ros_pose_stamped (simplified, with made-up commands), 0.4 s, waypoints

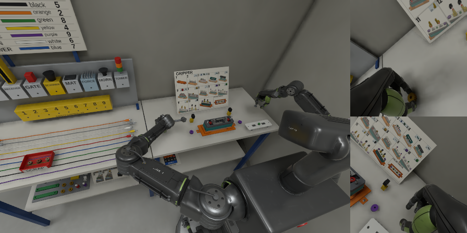R 510 -383 177, -1 0 -100, 99 16 -1, 13, tips 15 27 124, 15 66 125, 7 44 74, -10 40 66, -21 39 59. L 582 225 15, 1 1 -100, -100 0 -1, 6, tips 15 -31 125, 15 -61 126, 6 -43 68, -9 -40 60, -21 -39 55. Base. Camera -38 390 815, 65 -24 -72, -28 -96 7
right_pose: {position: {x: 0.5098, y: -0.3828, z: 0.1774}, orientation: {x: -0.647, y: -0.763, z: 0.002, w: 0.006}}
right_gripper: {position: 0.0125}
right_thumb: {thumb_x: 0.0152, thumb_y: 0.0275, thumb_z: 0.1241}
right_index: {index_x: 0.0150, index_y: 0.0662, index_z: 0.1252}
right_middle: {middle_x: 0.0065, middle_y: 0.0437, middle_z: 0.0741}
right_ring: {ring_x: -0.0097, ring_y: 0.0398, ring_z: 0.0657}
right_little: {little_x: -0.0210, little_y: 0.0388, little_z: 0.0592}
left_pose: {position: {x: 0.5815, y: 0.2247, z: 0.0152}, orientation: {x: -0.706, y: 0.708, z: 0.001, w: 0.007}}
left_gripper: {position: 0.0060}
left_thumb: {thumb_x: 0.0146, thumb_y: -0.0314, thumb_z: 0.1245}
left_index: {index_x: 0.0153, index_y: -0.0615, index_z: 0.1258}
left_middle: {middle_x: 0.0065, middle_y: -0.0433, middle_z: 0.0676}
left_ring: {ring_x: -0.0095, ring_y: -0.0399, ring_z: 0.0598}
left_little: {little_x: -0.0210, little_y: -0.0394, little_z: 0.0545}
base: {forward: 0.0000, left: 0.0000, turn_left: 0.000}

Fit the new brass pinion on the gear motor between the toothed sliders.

right_pose: {position: {x: 0.5099, y: -0.3827, z: 0.1774}, orientation: {x: -0.647, y: -0.763, z: 0.002, w: 0.006}}
right_gripper: {position: 0.0130}
right_thumb: {thumb_x: 0.0152, thumb_y: 0.0266, thumb_z: 0.1246}
right_index: {index_x: 0.0149, index_y: 0.0665, index_z: 0.1254}
right_middle: {middle_x: 0.0063, middle_y: 0.0438, middle_z: 0.0736}
right_ring: {ring_x: -0.0097, ring_y: 0.0397, ring_z: 0.0657}
right_little: {little_x: -0.0214, little_y: 0.0392, little_z: 0.0588}
left_pose: {position: {x: 0.5806, y: 0.2254, z: 0.0340}, orientation: {x: -0.706, y: 0.708, z: 0.003, w: 0.006}}
left_gripper: {position: 0.0000}
left_thumb: {thumb_x: 0.0160, thumb_y: -0.0402, thumb_z: 0.1224}
left_index: {index_x: 0.0172, index_y: -0.0533, index_z: 0.1239}
left_middle: {middle_x: 0.0065, middle_y: -0.0444, middle_z: 0.0641}
left_ring: {ring_x: -0.0100, ring_y: -0.0413, ring_z: 0.0583}
left_little: {little_x: -0.0211, little_y: -0.0404, little_z: 0.0526}
